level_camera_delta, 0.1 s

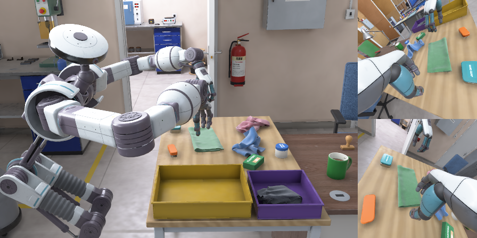R 84 632 1471, 0 100 1, 43 -1 90, 64, tips 21 16 153, 30 100 154, 6 101 154. L 120 611 1837, 0 100 0, -56 0 83, 41, tips 21 -27 153, 30 -88 155, 6 -88 154. Base. Camera 757, -1 37 93, 100 3 0

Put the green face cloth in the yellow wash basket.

R504503523500494499501t500500500m500500500 L500501500500500500501t500500500i500500500m500499500 B500500500
